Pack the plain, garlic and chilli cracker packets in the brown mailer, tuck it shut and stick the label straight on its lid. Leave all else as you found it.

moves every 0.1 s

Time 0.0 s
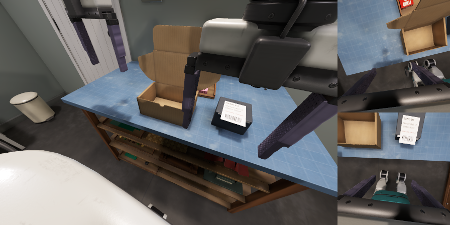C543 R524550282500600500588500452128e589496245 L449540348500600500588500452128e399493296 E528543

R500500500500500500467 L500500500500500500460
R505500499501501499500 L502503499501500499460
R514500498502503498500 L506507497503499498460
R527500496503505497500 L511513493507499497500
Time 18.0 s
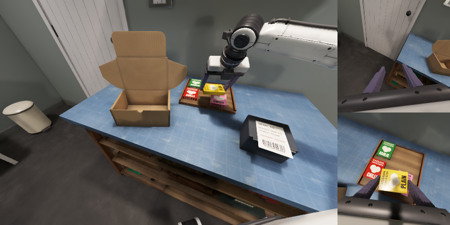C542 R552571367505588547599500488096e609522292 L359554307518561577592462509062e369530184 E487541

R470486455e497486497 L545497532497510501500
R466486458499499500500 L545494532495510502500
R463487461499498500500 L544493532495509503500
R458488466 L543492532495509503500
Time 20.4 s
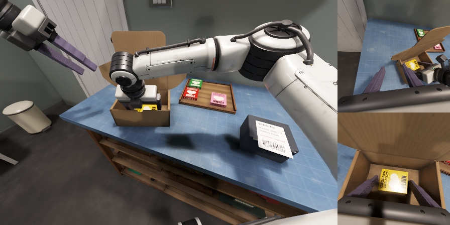C542 R474588350501588547600500496114e547518310 L427543354539582542591472471062e388535269 E487541

hold
hold
R500492500
R501482500
R501467499
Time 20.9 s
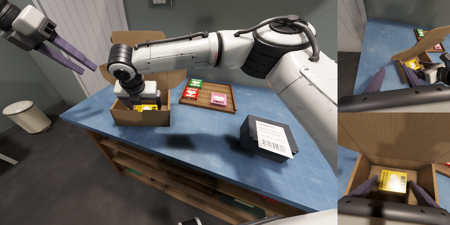C542 R475583350501588547600500496114e548517309 L427543354539582542591472471062e388535269 E487541

R503456499500500500460
R511454498499501500460e510477492
R521459499498502501460
R534470500498503502500
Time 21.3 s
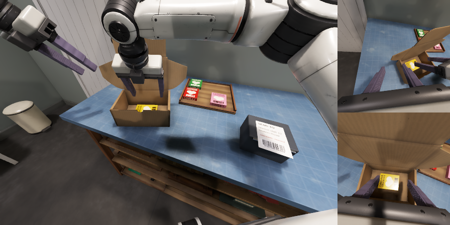C542 R481564349501589546600502494089e553508306 L427543354539582542591472471062e388535269 E487541

R546483501497504502460
R552493502497504502468e549499497
R555499502497504502500e551502494
R555502503497504502500e551507492
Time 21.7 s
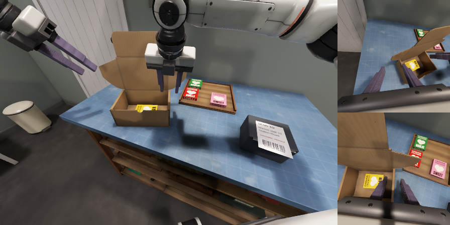C542 R504561349500591542599506488046e574507304 L427543354539582542591472471062e388536269 E487541

R555504506497504502500e548511490
R553506511496504501500e543513489
R551507517496504501500e537514489
R548509523497504502500e531514490
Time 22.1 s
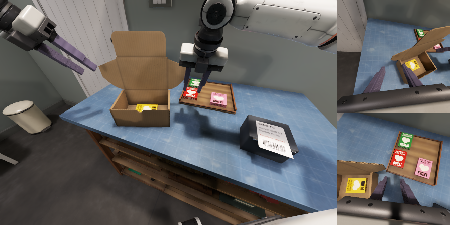C542 R527564355499593537598508483046e594513299 L427543354539582542591472471062e388535269 E487541

R545511528497504502500
R541513533497504502500
R535514538497504502500
R524515541498504502500
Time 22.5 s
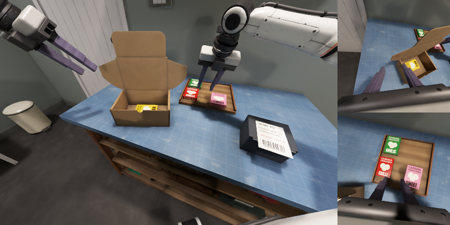C542 R544569370497594533597511477046e601520298 L427543354539582542591472471062e388535269 E487541

R511516540498504502500
R490515534498504501500
R472512527498504501500e463500518
R465508518499503502500e464499516
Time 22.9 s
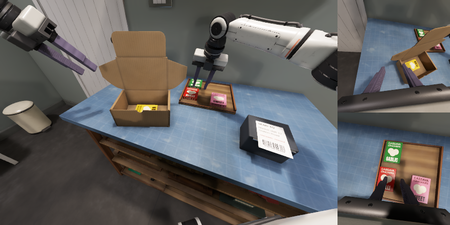C542 R539576383496596529595513471046e590522305 L427543354539582542592472471062e388535269 E487541

R468505509499502502500e472500511
R479503504
R488501502501501500500
hold
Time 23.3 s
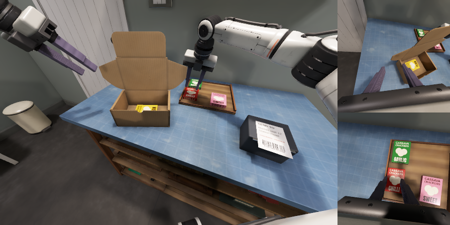C542 R531577385496596529594514469046e581522308 L427543354539582542591472471062e388536269 E487541

hold
hold
R500507504
R500514507
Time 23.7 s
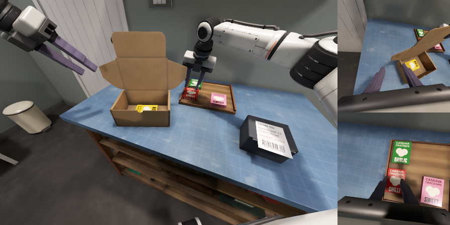C542 R531579386496596529594514469046e581523308 L427543354539582542591472471062e388536269 E487541

R500516506
R501512503
R506507499
R512504497
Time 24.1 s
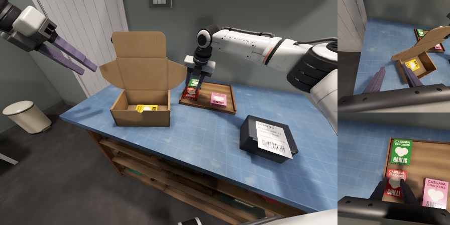C542 R533583387496596529594514469046e581526309 L427543354539582542591472471062e388536269 E487541

R514501496
R513500495
R509497497499499497500
R505494498498500494540
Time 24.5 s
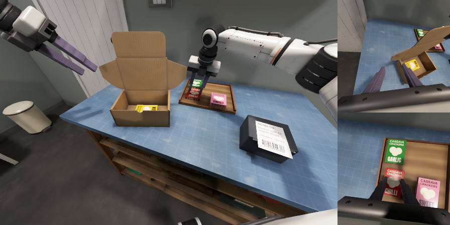C542 R537582385498596528595511469046e585525307 L427543354539582542591472471062e388536269 E487541

R502494498498500491540
R502496498499500491540
R501497499499500494540
R500499499500500498535
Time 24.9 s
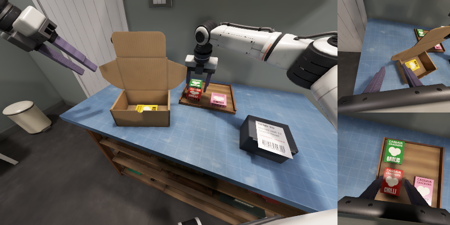C542 R538581385508596526595500469088e579523309 L427543354539582542591472471062e388536269 E487541

R500500499
R500500500500500500500
hold
hold
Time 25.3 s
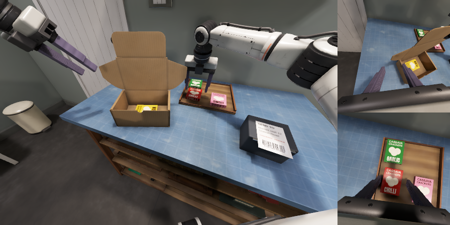C542 R538581385508596526595500469091e579523309 L427543354539582542591472471062e388536269 E487541

R499502500500502500496
R498504500500503500500
R498508500500503500500
R498512500500503500500e497501501
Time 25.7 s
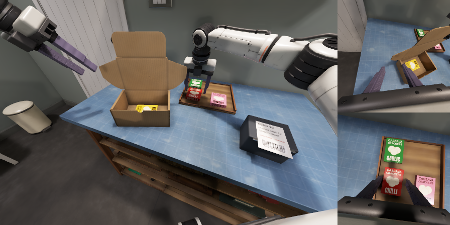C542 R537583385510596526594500465087e579524309 L427543354539582542591472471062e388536269 E487541

R499513499
R499511499
R500508500
hold
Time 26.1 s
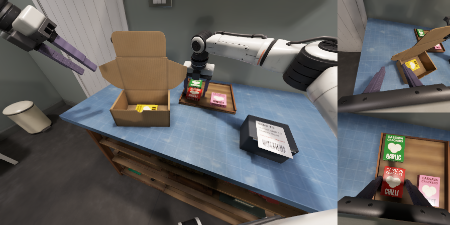C542 R537587384510596526593500464087e578525310 L427543354539582542591472471062e388535269 E487541

hold
R500500500500500500480
hold
hold
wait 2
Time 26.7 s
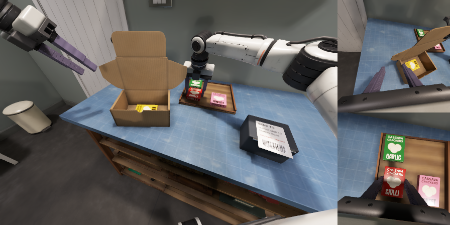C542 R537587385510596526593500464073e578525310 L427543354539582542591472471062e388535269 E487541

hold
R500499500
R500494500
R500488500
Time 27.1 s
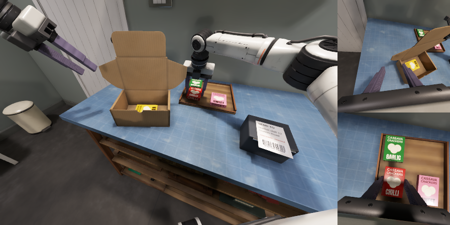C542 R537586384510596526593500464072e578525309 L427543354539582542591472471062e388535269 E487541

R500486500
R500487500
R500492500
hold
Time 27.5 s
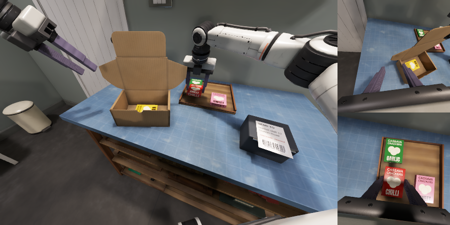C542 R537581384510596526593500464072e578523309 L427543354539582542591472471062e388535269 E487541

hold
R506496496
R513491491500499500500
R521485482500497500500
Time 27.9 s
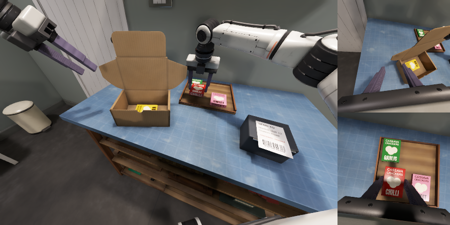C542 R540579382510596526594500465072e581522308 L427543354539582542591472471062e388535269 E487541

R524481471500496500500
R520479461499496500500e539490479
R512480454499496500500e534489478
R502482450499496500500
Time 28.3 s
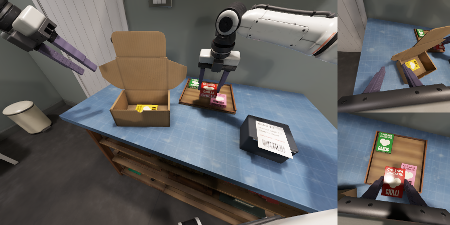C542 R547570364508596528596501472072e598518299 L427543354539582542591472471062e388535269 E487541

R493484449499496500500
R480485454499495500500
R468486462498495500500
R457489473498496499500e476484509
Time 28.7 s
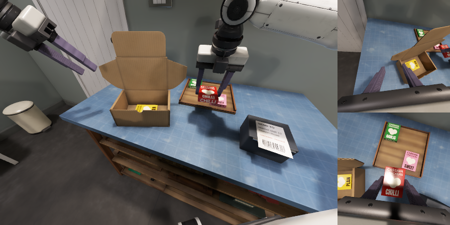C542 R537564346506596527598500478072e601515296 L427543354539582542591472471062e388535269 E487541

R450493483499496500500e466483513
R446495492500495500500e460487515
R444496499500495501500e455490515
R443498503500495501500e453492513
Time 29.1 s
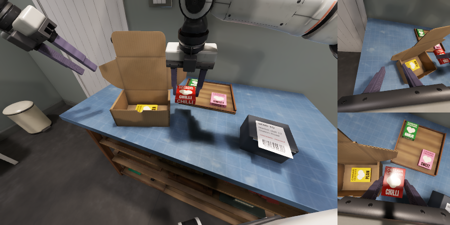C542 R513561344504596527599500485072e584508302 L427543354539582542591472471062e388535269 E487541

R443498505500495501500
R444498505501495500500
R445500506501495500500
R447504506501495501500
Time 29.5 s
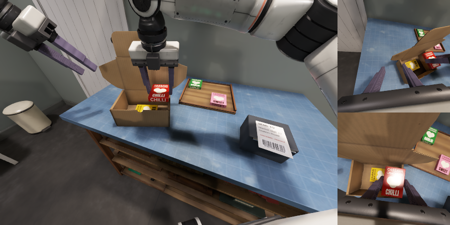C542 R489561346503596527600499492072e561507306 L427543354539582542592472471062e388535269 E487541

R452511507501496501500e456506500
R463523507501497501500e467510501
R475533507500497501500e480516504
R488538506
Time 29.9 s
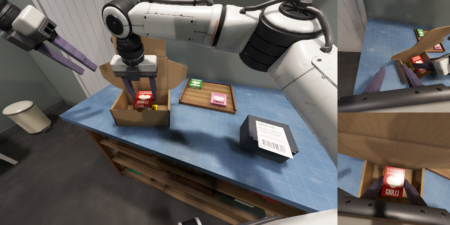C542 R474572349501596527600500497072e546512307 L427543354539582542591472471062e388535269 E487541

R497537504
R500529503
R500519501
R500510500
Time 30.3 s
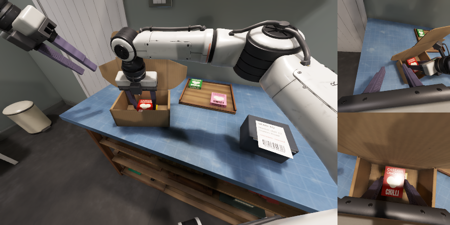C542 R474584350501596527600500497072e546519309 L427543354539582542591472471062e388535269 E487541

R501505500500500500517
hold
hold
hold
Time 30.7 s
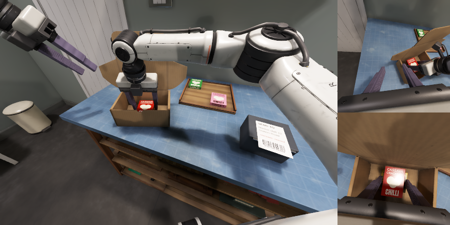C542 R474584350501596527600500497089e546519310 L427543354539582542591472471062e388535269 E487541

hold
hold
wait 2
R500491500
R500481499
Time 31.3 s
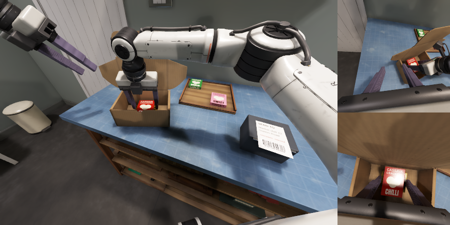C542 R474582350500596527600500497089e546519309 L427543354539582542591472471062e388535269 E487541

R502468498501500500500e500482494
R506459499501501500460
R517457500501502500460
R530465500502502500460
